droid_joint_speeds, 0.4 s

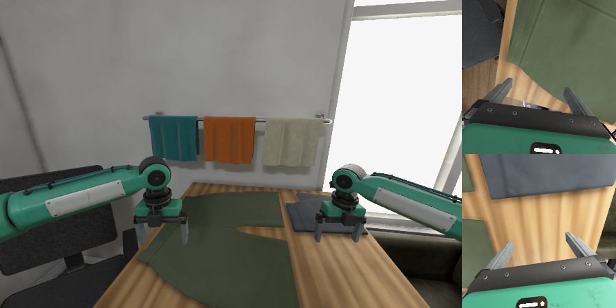R joints 93 54 -85 94 92 -97 40, 616 -339 867, 0 0 -100, 0 -100 0, 110. L joints 99 43 -87 104 98 -97 62, 567 192 905, 0 0 -100, 0 -100 0, 110. Torso joints 457. Base. Head 0 17. Camera 148 -1 1293, 95 0 -30, 0 -100 0

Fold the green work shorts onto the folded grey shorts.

[0.00, 0.01, 0.00, 0.01, 0.00, 0.00, 0.00, 0.00, 0.00, 0.00, 0.00, 0.01, 0.00, 0.00, 0.01, 0.00, 0.000, 0.098, 0.227, -0.288, 0.00, 0.00]
